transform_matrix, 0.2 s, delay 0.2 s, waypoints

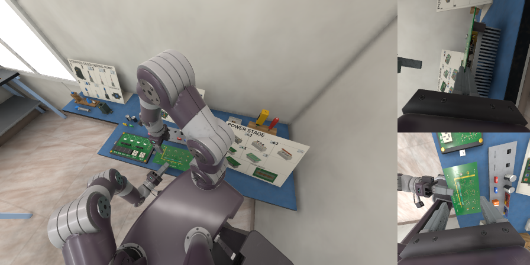R 337 -175 231, -1 0 -100, 44 -90 0, 74. L 303 -125 74, 8 -100 1, 1 -1 -100, 2. Base. Head -49 57. Camera -12 -53 845, 35 -41 -84, -75 -66 0
right matrix: 0.899 0.437 -0.005 0.337 0.437 -0.899 0.001 -0.175 -0.004 -0.003 -1.000 0.231; gripper: 0.074
left matrix: -0.997 0.007 0.079 0.303 -0.079 -0.007 -0.997 -0.125 -0.006 -1.000 0.007 0.074; gripper: 0.002
base: 0.000 0.000 0.000
head: -0.851 1.000

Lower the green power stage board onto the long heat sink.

right matrix: 0.905 0.426 -0.004 0.337 0.426 -0.905 0.000 -0.176 -0.003 -0.001 -1.000 0.231; gripper: 0.073
left matrix: -0.997 0.004 0.079 0.303 -0.079 -0.014 -0.997 -0.126 -0.003 -1.000 0.015 0.072; gripper: 0.000
